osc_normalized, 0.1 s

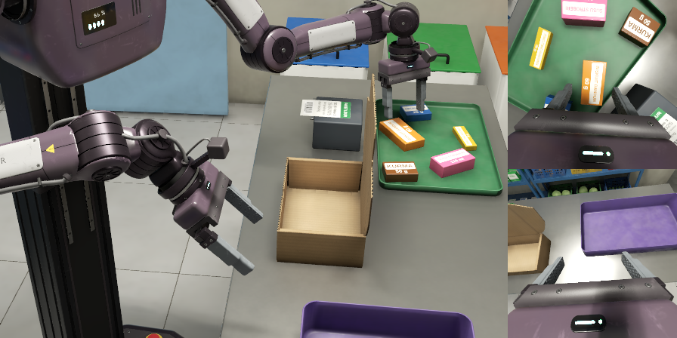R 491 -78 229, 59 39 -71, 55 -83 0, 110. L 337 652 80, 19 -9 -98, -44 -90 0, 76. Base. Camera 1061 -741 944, -54 63 -56, 76 65 0

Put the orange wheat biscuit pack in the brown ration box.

[0.000, 0.000, 0.000, 0.000, 0.000, 0.000, -1.00, 0.001, -0.007, -0.095, 0.000, 0.000, 0.000, -0.38, 0.000, 0.000, 0.000]
